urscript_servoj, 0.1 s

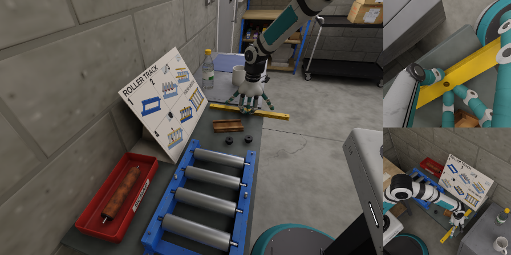R joints 41 34 105 0 41 -132, 457 -343 19, 0 0 -100, -1 100 0, 21, tips 0 -20 146, 103 -33 138, 9 16 145, -9 16 146, -100 -32 140. Torso joints 730. Base. Camera 425 426 527, 29 -72 -63, -94 -34 -5
servoj([0.7147, 0.5868, 1.8360, 0.0035, 0.7172, -2.2995])
rq_move(221)
set_thumb([0.000, -0.020, 0.146])
set_index([0.103, -0.033, 0.138])
set_middle([0.009, 0.016, 0.145])
set_ring([-0.009, 0.016, 0.146])
set_little([-0.100, -0.032, 0.140])
set_torso([0.730])
set_base([0.000, 0.000, 0.0000])

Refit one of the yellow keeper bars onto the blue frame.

servoj([0.7157, 0.5825, 1.8370, 0.0035, 0.7202, -2.3004])
rq_move(245)
set_thumb([0.000, -0.001, 0.135])
set_index([0.097, -0.031, 0.142])
set_middle([0.004, 0.002, 0.138])
set_ring([-0.003, 0.001, 0.138])
set_little([-0.101, -0.032, 0.139])
set_base([0.000, 0.000, 0.0001])
